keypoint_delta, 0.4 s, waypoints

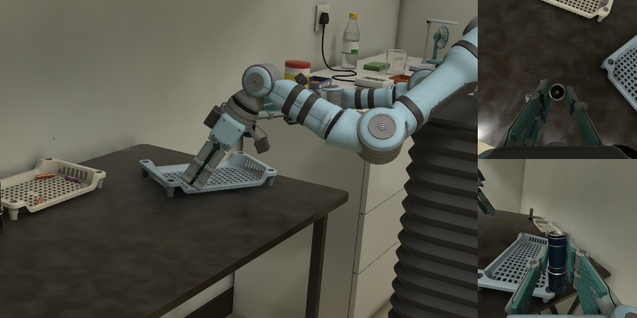R 60 437 1897, -89 9 -45, -46 -26 85, 26. L -54 475 1493, -49 86 13, 16 -6 99, 26. Camera 1314, 2 28 96, 100 -6 0

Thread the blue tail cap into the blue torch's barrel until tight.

R500500500494496512507503489 L527471580517492531498494552
